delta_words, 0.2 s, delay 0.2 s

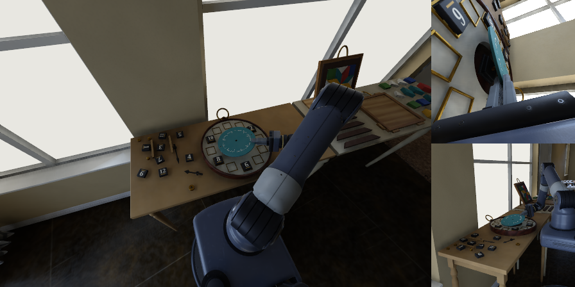R 193 649 482, -95 24 20, -23 -97 5, 4. Base. Camera 734, 0 81 58, 100 0 0

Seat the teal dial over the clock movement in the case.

R down 2 tipright 1 open 12 B500500500
